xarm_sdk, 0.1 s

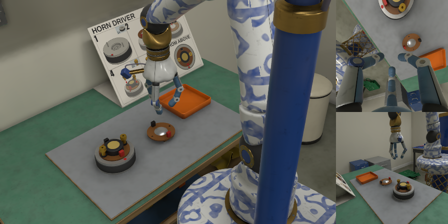R 434 -36 194, -1 0 -100, 54 -84 0, 35, tips 0 -29 147, 21 12 147, -21 12 147. Base. Camera -289 537 834, 63 -51 -59, -66 -75 -5
arm.set_servo_cartesian([434.4, -35.8, 194.3, -179.9, 0.4, 32.4])
arm.set_gripper_position(212)
arm.move_thumb(0.0, -28.8, 146.7)
arm.move_index(20.9, 12.0, 146.7)
arm.move_middle(-20.9, 12.1, 146.7)
base.move(0.0, 0.0, 0.0)

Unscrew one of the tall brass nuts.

arm.set_servo_cartesian([454.4, -15.3, 183.1, -180.1, -0.1, 9.4])
arm.set_gripper_position(86)
arm.move_thumb(0.0, -20.8, 143.7)
arm.move_index(6.9, 4.0, 140.7)
arm.move_middle(-6.9, 4.1, 140.8)
base.move(0.1, -0.1, 0.0)
